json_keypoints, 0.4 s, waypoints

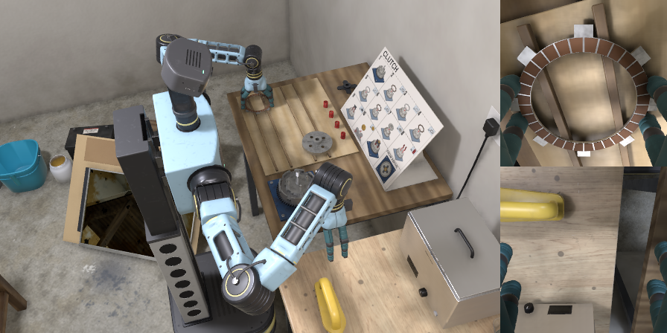R 340 -359 252, 0 0 -100, 0 100 0, 112, tips 19 -66 131, 19 66 131, -19 66 131, -19 -66 131. L 330 437 25, 0 0 -100, 97 -22 0, 100, tips 19 58 132, 19 -58 132, -19 -58 132, -19 58 132. Base. Camera 70 -996 1335, 9 64 -76, 97 -23 -8
{"right": {"points": [339.8, -359.4, 371.9, 339.7, -425.0, 251.8, 339.9, -293.3, 252.1], "thumb": [18.6, -65.9, 131.1], "index": [18.6, 65.8, 131.2], "middle": [-18.6, 65.8, 131.2], "ring": [-18.6, -65.8, 131.2]}, "left": {"points": [330.3, 437.2, 144.9, 388.9, 423.6, 24.9, 271.7, 450.4, 24.9], "thumb": [18.9, 58.2, 131.6], "index": [18.6, -58.2, 131.9], "middle": [-18.6, -58.0, 132.1], "ring": [-18.6, 58.2, 132.1]}, "base": [0.0, 0.0, 0.000]}

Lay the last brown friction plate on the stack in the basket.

{"right": {"points": [339.6, -359.5, 372.0, 339.6, -425.1, 251.8, 339.8, -293.4, 252.1], "thumb": [18.6, -65.8, 131.2], "index": [18.6, 65.7, 131.2], "middle": [-18.6, 65.7, 131.2], "ring": [-18.6, -65.7, 131.2]}, "left": {"points": [330.6, 436.7, 152.2, 381.8, 424.8, 32.3, 279.2, 448.3, 32.2], "thumb": [18.8, 52.7, 133.3], "index": [18.6, -50.5, 132.9], "middle": [-18.6, -50.0, 133.1], "ring": [-18.6, 50.2, 133.3]}, "base": [0.1, 0.0, 0.000]}
